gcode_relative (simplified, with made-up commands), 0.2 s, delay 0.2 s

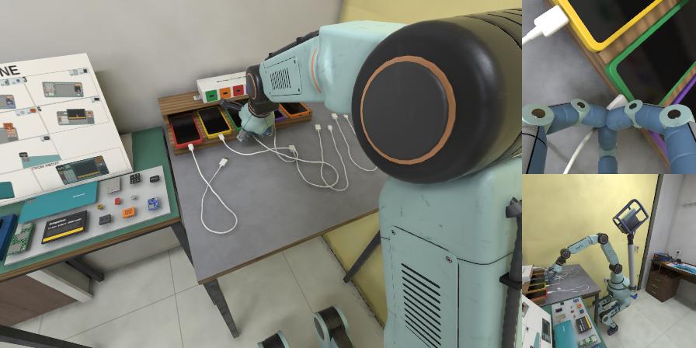R 638 -13 42, 52 -3 -85, 37 -89 26, 0, tips 0 -9 133, 5 2 131, -8 3 133. Base. Head -22 47. Camera 97 180 466, 63 -26 -73, -38 -92 0

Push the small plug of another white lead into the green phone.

G91 G1 X0.0 Y0.0 Z0.0 A0.0 B0.0 C0.0 S10.2
M100 (thumb) 0.0 -11.9 3.0
M100 (index) 13.1 7.1 5.0
M100 (middle) -13.9 7.1 5.0
